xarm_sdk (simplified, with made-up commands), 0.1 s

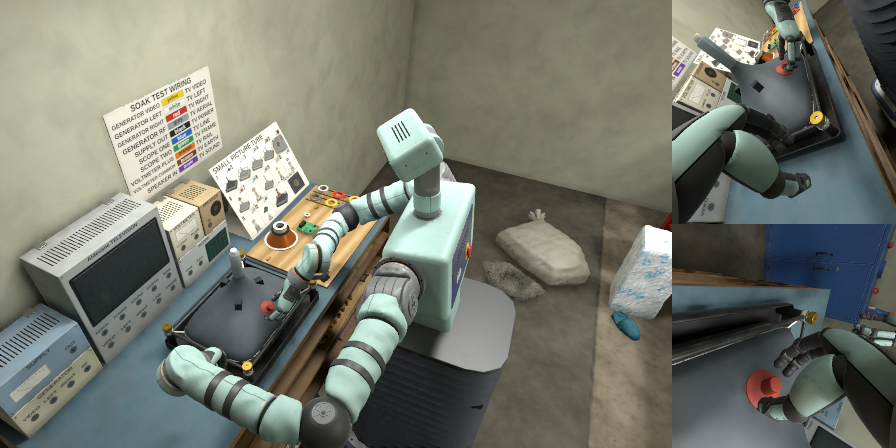R 393 206 911, 72 -4 -69, -19 95 -25, 35, tips 13 15 104, 20 63 105, 5 63 105. L 378 465 953, -1 0 -100, -37 93 0, 36, tips 13 -15 104, 20 -63 106, 6 -64 105. Base. Camera -98 873 1868, 32 -71 -63, -91 -41 0
right.set_servo_cartesian([392.7, 206.2, 910.9, -160.2, 42.8, -154.9])
right.set_gripper_position(372)
right.move_thumb(12.6, 15.2, 104.2)
right.move_index(20.2, 63.2, 105.5)
right.move_middle(5.1, 63.0, 104.8)
left.set_servo_cartesian([378.1, 465.2, 953.0, 179.9, -0.4, -158.0])
left.set_gripper_position(380)
left.move_thumb(12.9, -14.8, 104.4)
left.move_index(20.0, -63.2, 105.6)
left.move_middle(5.5, -63.8, 105.4)
base.move(0.0, 0.0, 0.0)

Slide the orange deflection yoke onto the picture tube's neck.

right.set_servo_cartesian([388.3, 204.8, 915.1, -160.2, 42.2, -154.9])
right.set_gripper_position(378)
right.move_thumb(12.8, 14.8, 104.2)
right.move_index(20.1, 63.8, 105.4)
right.move_middle(5.0, 63.2, 104.6)
left.move_thumb(13.1, -14.5, 104.4)
left.move_index(20.0, -63.3, 105.6)
left.move_middle(5.5, -63.9, 105.4)
base.move(0.1, -0.1, 0.0)
